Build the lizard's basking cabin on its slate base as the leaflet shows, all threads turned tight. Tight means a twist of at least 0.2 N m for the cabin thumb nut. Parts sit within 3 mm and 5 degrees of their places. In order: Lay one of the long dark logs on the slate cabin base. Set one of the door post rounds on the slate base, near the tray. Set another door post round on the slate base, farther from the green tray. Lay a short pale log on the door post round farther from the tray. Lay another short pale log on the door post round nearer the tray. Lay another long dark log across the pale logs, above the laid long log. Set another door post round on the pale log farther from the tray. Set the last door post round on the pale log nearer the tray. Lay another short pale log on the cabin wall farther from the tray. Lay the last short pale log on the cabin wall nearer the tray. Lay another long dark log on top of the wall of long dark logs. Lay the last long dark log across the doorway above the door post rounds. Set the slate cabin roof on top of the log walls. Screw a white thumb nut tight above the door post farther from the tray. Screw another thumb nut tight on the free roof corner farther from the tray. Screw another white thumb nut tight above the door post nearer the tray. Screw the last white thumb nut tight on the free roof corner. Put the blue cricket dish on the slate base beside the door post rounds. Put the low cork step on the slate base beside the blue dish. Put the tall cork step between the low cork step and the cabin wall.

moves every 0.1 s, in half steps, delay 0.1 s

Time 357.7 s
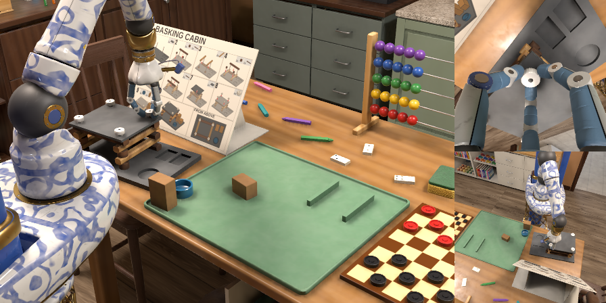C529 R438680633500600500455500411021t500482647i517509647m485510647e434564571

R500498500500614500500t500509496i489495495m509493495
R500498500500614500500t500510496i488495495m510492495
R500500500500616500500t500510495i488494494
R499500498500616500500
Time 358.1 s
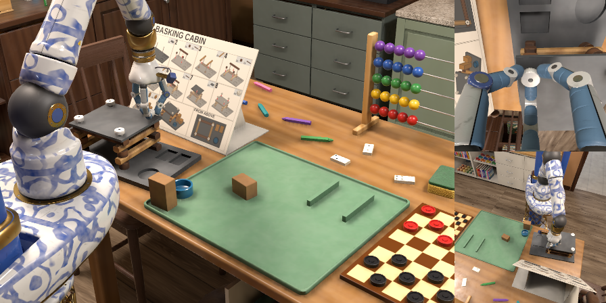C529 R438680633500600501402500479021t500482647i516509647m485510647e426562573

R499498498500616500500
R500498500500616500500t500510496m510492494
R500500500500614500500
R500498500500616500500
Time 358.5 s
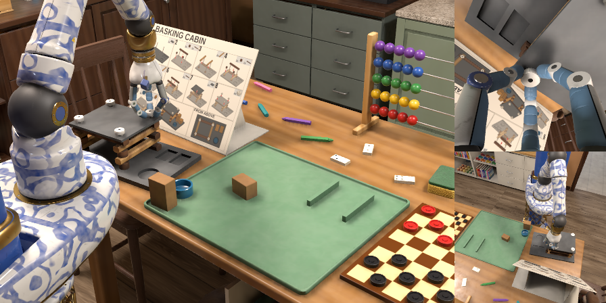C529 R438680632500600501420500560020t500482647i516509647m485509647e420562575

R500498500500616500500
R500500500500614500500
R500500500500614500500
R500498500500616500500
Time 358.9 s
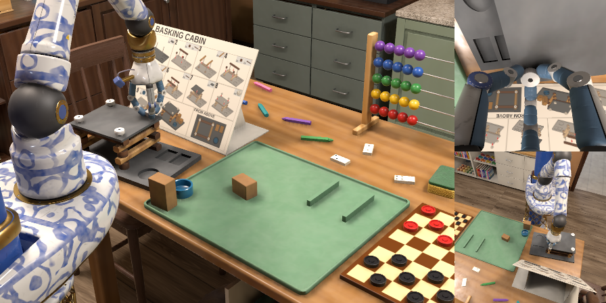C529 R439680632500600501481500598020t500482647i516509647m485509647e415562577

R500498500500618500500
R500500500500616500500
R500500500500616500500i487495494m509492495e462508513
R500498500500616500500
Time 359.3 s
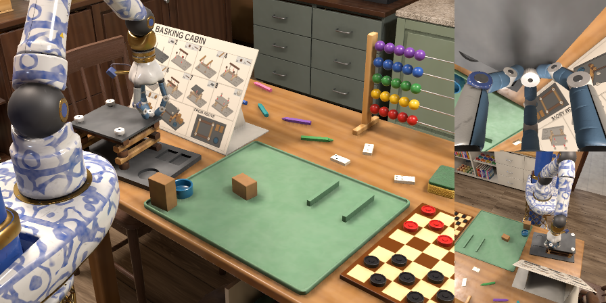C529 R439680632500600500561500579020t500482647i516509647m485509647e409563579

R500498500500616500500
R500500500500614500500
R500500500502616499500
R500500500499616498500
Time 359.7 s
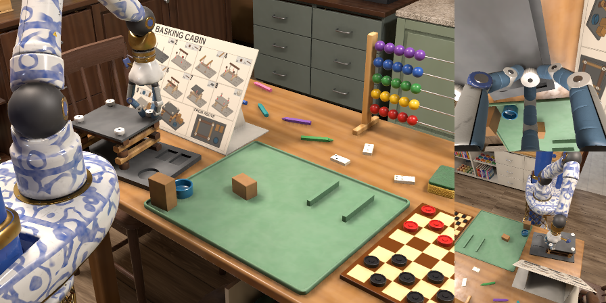C529 R438680632500600500600500508020t500482647i516509647m484509647e402565582

R500498500499614498500
R500500500500616500500
R500500500502616499500e459518515
R500500500500616500500
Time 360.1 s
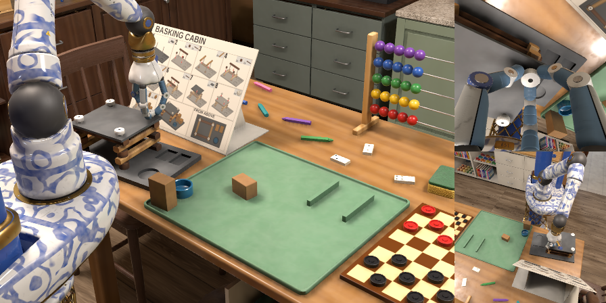C529 R438680632500600500564500423020t500482647i516510646m484509647e393569586

R500498500500616500500i489493494m511493494
R502500499500614500500
R499500498499616498500
R500498500499612498500t500507497i491495496m508494496
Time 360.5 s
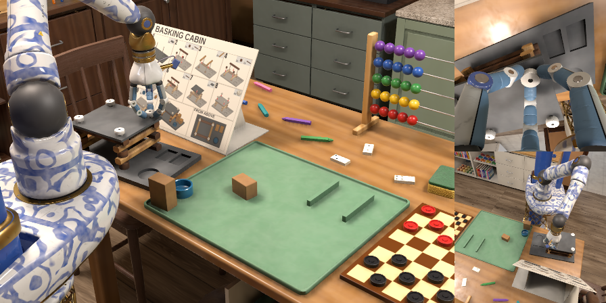C529 R439680632500600500496500400020t500482647i516509646m484509647e387572588

R500500500500596500500t500503499i497499499m502498499
R502500499500574500500t500499500i500501500m499500500
Rt500499500i501501500m498500500
R500500500500504500500t500498500m498500500e494506502
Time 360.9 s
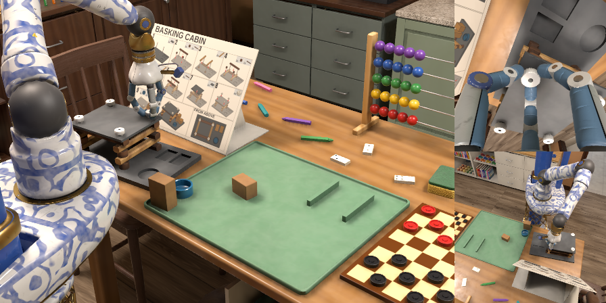C529 R439680632500600500432500426022t500481647i517510647m484510647e382577590

R500500500500470500500t500498500i502501500m498501500
R499500498500442500500t500496500i503502500m497502500
R502498499500414500500
R502498499500394500500i501501500
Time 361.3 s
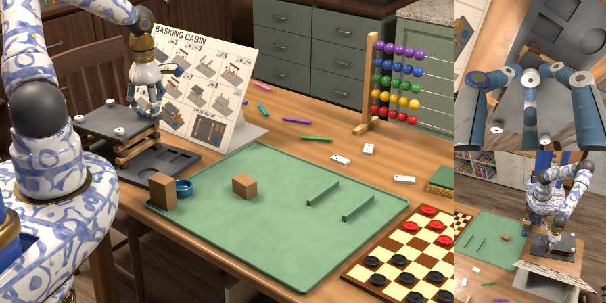C529 R438680632500600500445500416028t500478647i519511647m481511647e383576590

R500498500500386500500
R500500500500384500500
R500500500500384500500t500500499
R500498500500384500500
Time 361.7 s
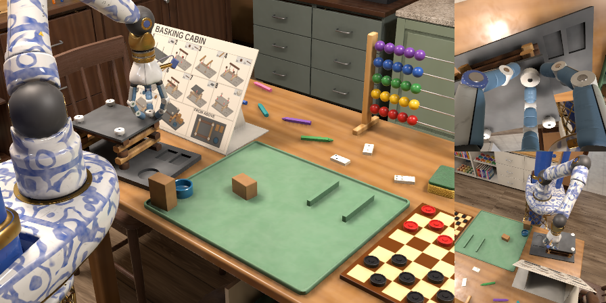C529 R439680632500600500522500403031t500476647i520512647m480512647e390570587

R500498500500384500500
R500500500500386500500e529486489
R500500500500386500500
R500498500500384500500
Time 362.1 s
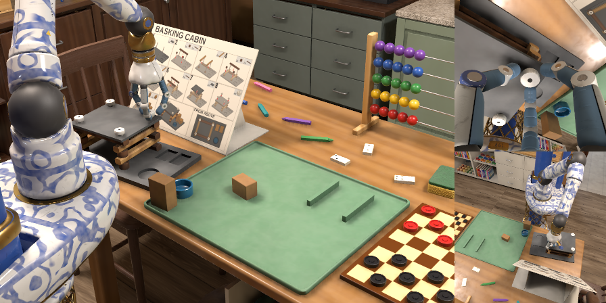C529 R439680632501600500592499461031t500476646i520512647m480512647e398566583

R500498500498384501500
R500500500498384501500
R500500500500382500500
R500498500501384502500
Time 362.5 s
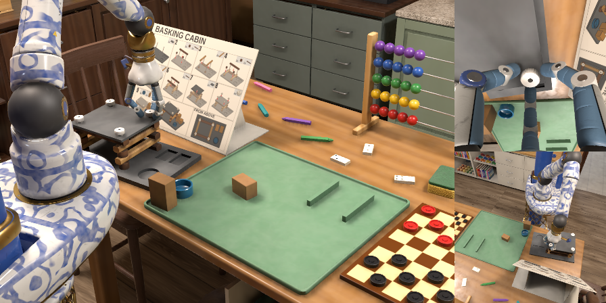C529 R438680632501600500594500534031t500476646i520512647m480512647e404564581

R499498498500386500500
R500500500500384500500
R500500500498382501500
R500500500498384501500
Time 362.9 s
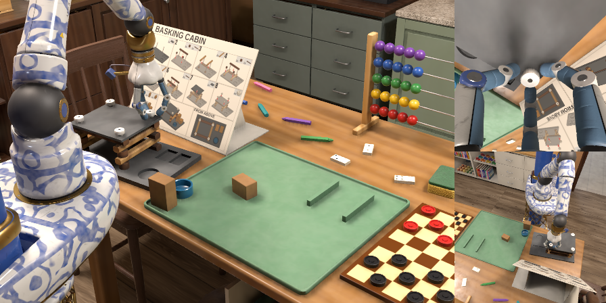C529 R438680632501600501536499593031t500476646i520512647m479512647e411562578

R500500500500384500500
R500500500500384500500e526498491
R502500499500386500500
R500500500500384500500
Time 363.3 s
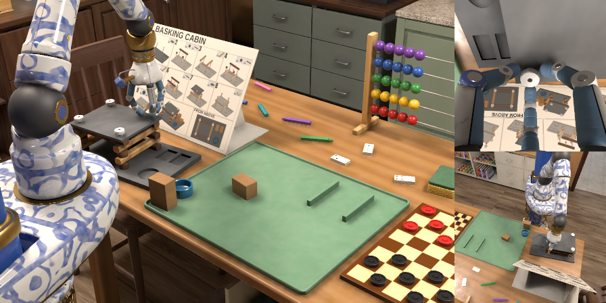C529 R438680632500600500455500589031t500476646i520512647m480512647e417562576

R500500500500384500500
R500500500500384500500
R500500500500384500500
R500498500500384500500
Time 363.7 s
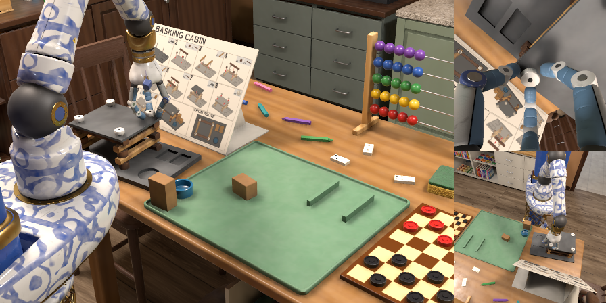C529 R438680633500600501403500525031t500476646i520512647m480512647e424562574

R500498500500384500500
R500500500500384500500
R502500499500384500500e526506491
R499500498500388500500
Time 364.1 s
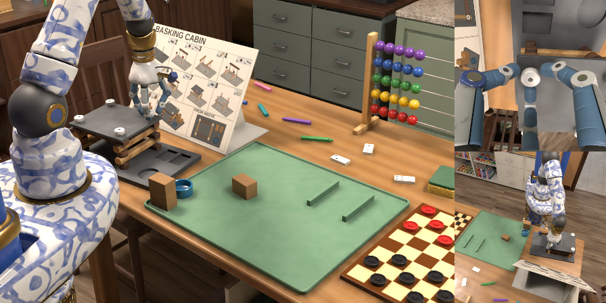C529 R438680633500600501417500444031t500476646i520512647m480512647e431563572

R499500498500404500500
R500500500500426500500t500502500i497498499m503498499
R500500500500456500500t500505500i495497499m505497499e527510493
R500500500500478500500i495497500m505497500
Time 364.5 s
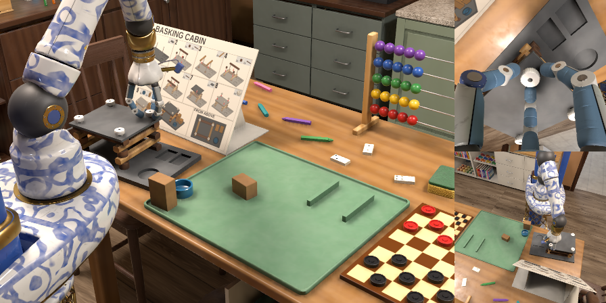C529 R438680632500600500473501404030t500477646i520512647m480512647e436564570

Rt500505500i496498500m504497500
Rt500501500i499499500m501499500
Rt500503498i495497497m505497497
R500500500t500506497i491494495m509495495
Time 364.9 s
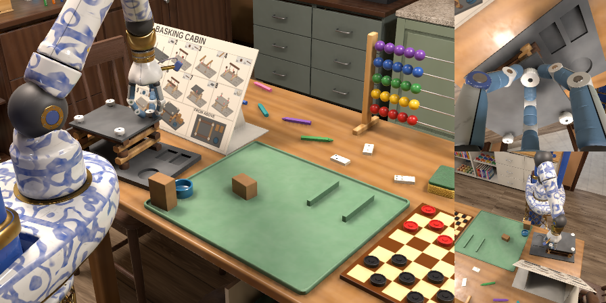C529 R438680632500600500483501402023t500481647i517510647m483510647e438565569

R500500500500504500500t500508496i489493494m511494494
R500498500500526500500
R500498500500552500500i490494495
R500498500500582500500
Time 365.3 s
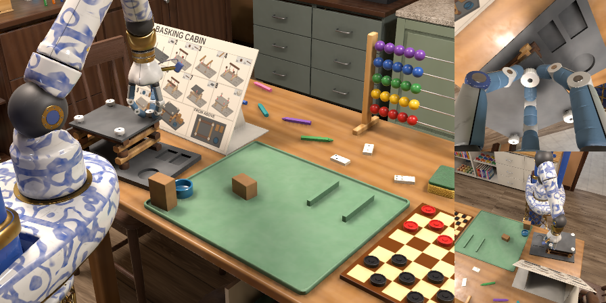C529 R438680632500600500470500405021t500482646i516509646m485510646e438565569

R500498500500604500500
R500498500500616500500
R500498500500618500500
R500498500500620500500
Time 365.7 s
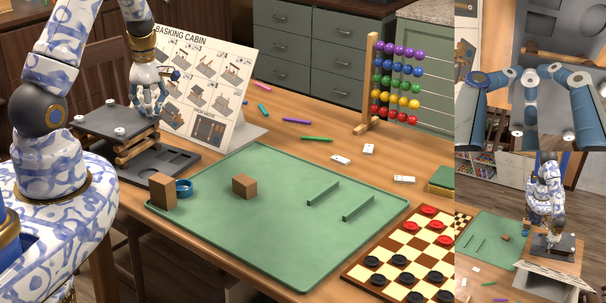C529 R438680632500600500413500451021t500482646i516508646m485510646e432563571

R500498500500618500500
R500498500500618500500
R500498500500618500500
R500498500500618500500i489496495m509493495
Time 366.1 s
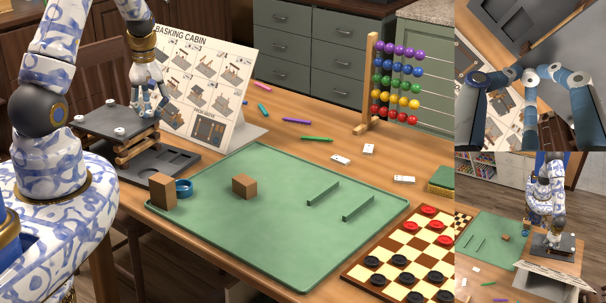C529 R438680632500600501406500534021t500482646i516508646m485510646e426562573

R500498500500616500500
R500498500500618500500
R500498500500618500500
R500498500500618500500
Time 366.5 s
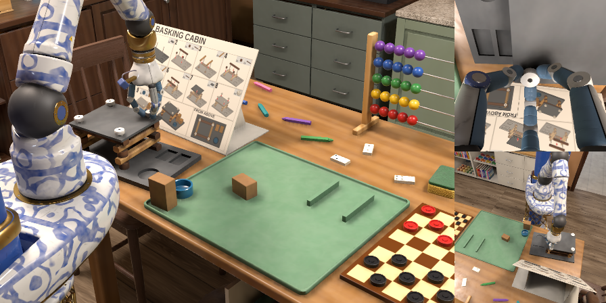C529 R438680632500600501464499593021t500481646i516509646m485509646e419562575

R500498500500618500500
R500498500500618500500
R499498498500618500500
R499498498500618500500e461506514
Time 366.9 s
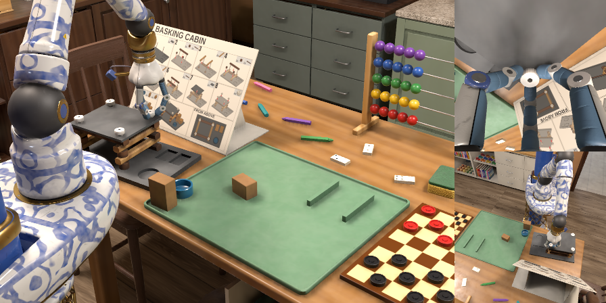C529 R438680632500600501547500588021t500481646i516509646m484509646e413562578

R500498500500618500500
R500498500500618500500
R500498500500618500500
R500498500500616500500
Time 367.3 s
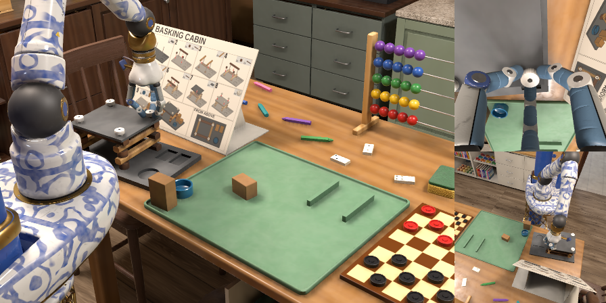C529 R439680632500600500598500521021t500481646i516509646m484509646e405563581

R500498500500618500500
R500500500499618498500
R500500500499618498500
R500498500500618500500
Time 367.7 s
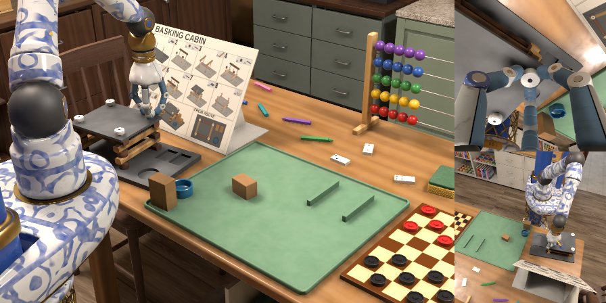C529 R439680632500600500581500441021t500482646i516509646m484509646e399566583

R500498500500618500500
R500500500500616500500
R500498500500618500500e459524515
R500498500499618498500
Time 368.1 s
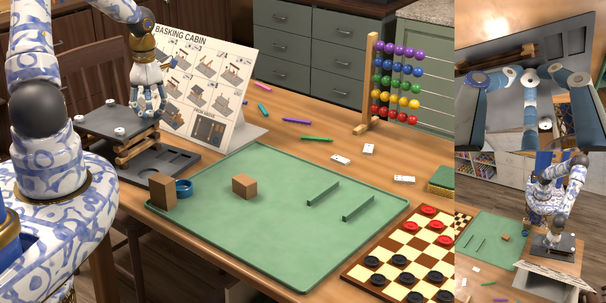C529 R439680632500600500507500400021t500482646i516509646m484509646e392569586

R500500500499614498500t500505498i492496496m507495496
R500498500500598500500t500502499i497499499m502498499
R500498500500574500500t500499500i500501500m499500500
R500500500500538500500t500499500i501501500m499500500
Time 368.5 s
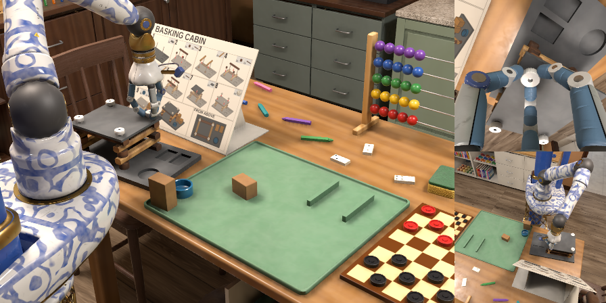C529 R438680632500600500437500423022t500481646i516509646m484510646e384575589

R500500500500504500500t500498500i501501500m498501500
R502500499500468500500t500498500i501501500
R500500500500442500500
R500498500500416500500i502501500m499501500
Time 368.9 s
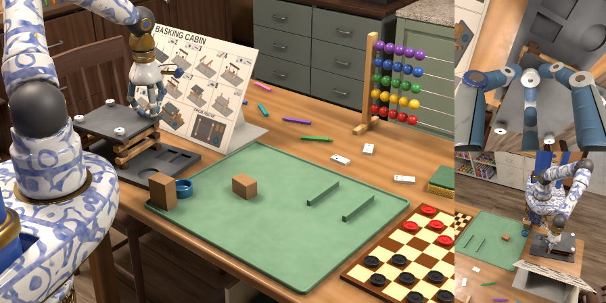C529 R439680632500600500440500420026t500479646i518511647m482511646e384575590

R499498498500394500500
R502498499500384500500t500499500m499500500
R500500500500384500500m499500500
R500500500500384500500m499500500
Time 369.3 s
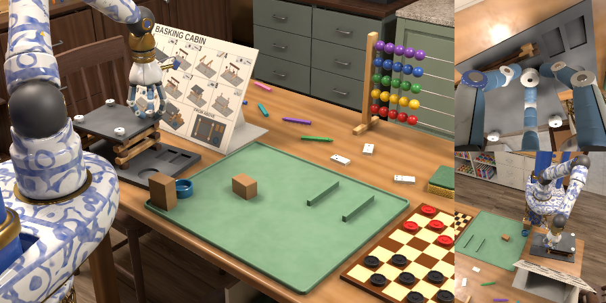C529 R439680632500600500512500401029t500478646i520511647m481511646e390571587

R500500500500384500500
R500498500500384500500t500499500
R500498500500384500500e529486489
R500498500501382502500m499500500
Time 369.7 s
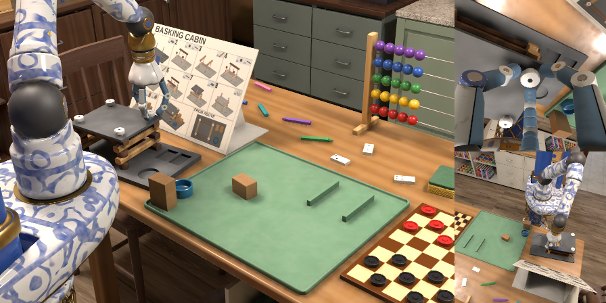C529 R438680632501600500582499443030t500477646i520511647m480511646e397567584

R500500500500384500500
R500500500500384500500
R499500498498384501500
R500498500498384501500
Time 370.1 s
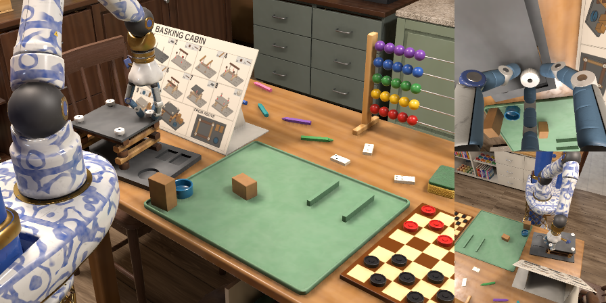C529 R438680632501600500597499524031t500477646i520511647m480511646e404564581

R500498500500384500500
R500500500501384502500
R500500500500384500500
R502500499500384500500
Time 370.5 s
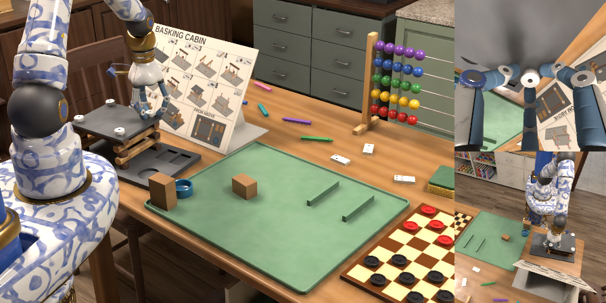C529 R438680632500600500547499589031t500477646i520511647m479511646e411562579

R500500500498384501500
R500500500498384501500
R500500500500384500500
R500498500500384500500
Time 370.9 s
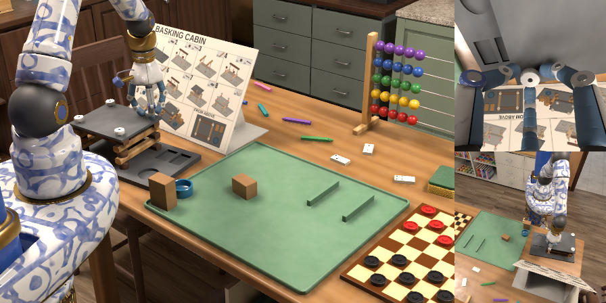C529 R438680632500600500455500589031t500477646i520511647m479511646e419562576

R500498500500384500500
R500500500500386500500e524502492
R499500498500384500500
R499500498500384500500
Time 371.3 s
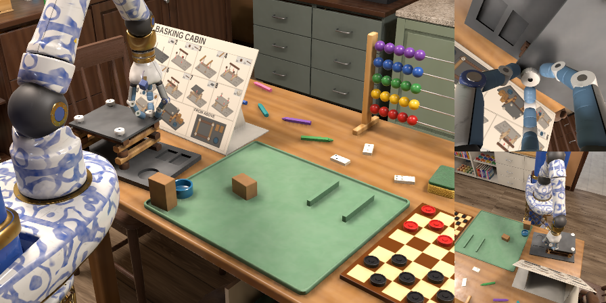C529 R438680633500600501406500535031t500477646i520511647m479511646e424562574

R502500499500384500500
R502500499500384500500
R500500500500384500500
R500500500500386500500
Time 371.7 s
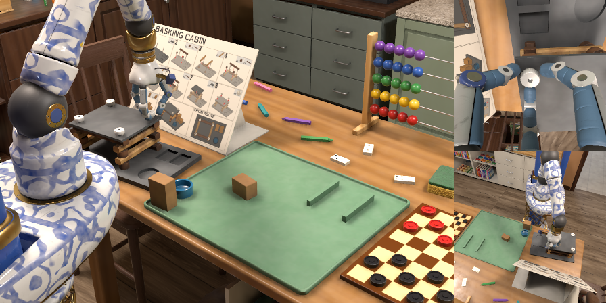C529 R438680632500600501412500453031t500477646i520511647m479511646e431563572

R500500500500388500500
R500498500500404500500
R500500500500426500500t500502500i497499500m502499500
R500500500500454500500t500504500i496497500m504498500
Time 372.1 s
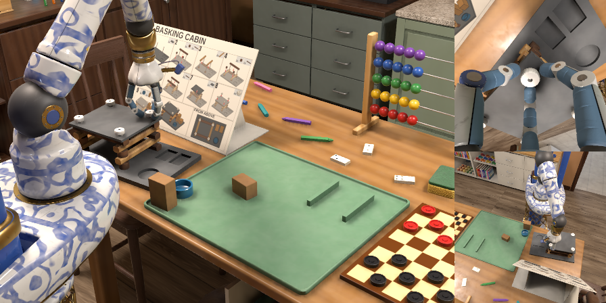C529 R438680632500600500467501405030t500477646i520511647m480511646e437565569

R500500500500478500500i496497500m504498500
Rt500504501i495497500m504498500
Rt500504501i499500500m504498500
Rt500500499i497499498m502499499
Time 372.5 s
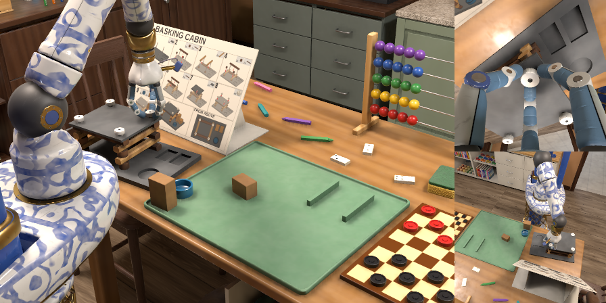C529 R438680632500600500483501402023t500481647i516509647m483510647e439566569

Rt500503498i493496496m506497497
Rt500505497i490494495m508496496
Ri491495496
R500498500500514500500
R500498500500538500500
R500500500500566500500
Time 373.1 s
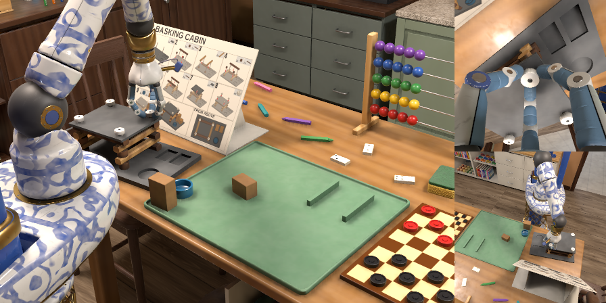C529 R438680632500600500479500402021t500481646i516509646m484509646e439565569

R500500500500594500500m507495497
R500498500500612500500
R500498500500618500500t500506497i490495495m508494495
R500500500500618500500t500507497i489495495m509494495
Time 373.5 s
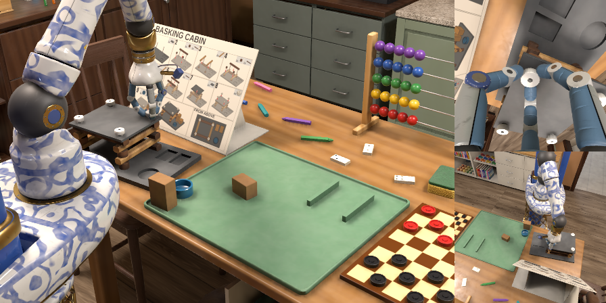C529 R438680632500600500419500442021t500481646i516508646m484509646e432563571

R500500500500618500500i488495495m510493495
R500498500500620500500
R500498500500618500500t500507497
R500498500500618500500
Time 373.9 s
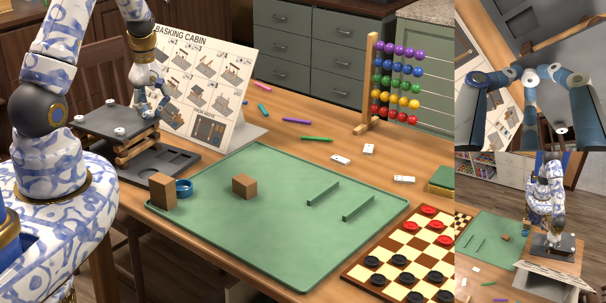C529 R438680632500600501401500513021t500481646i516508646m484509646e427562573

R500498500500620500500
R500500500500618500500
R500498500500618500500
R500498500500618500500
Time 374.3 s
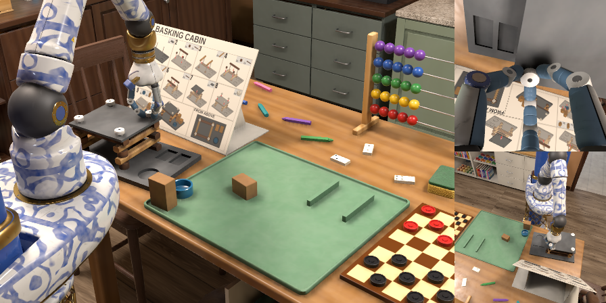C529 R438680632500600501445499584020t500481646i516508647m484509646e421562575

R500500500500616500500
R502498499500616500500
R500498500500618500500
R500498500500620500500
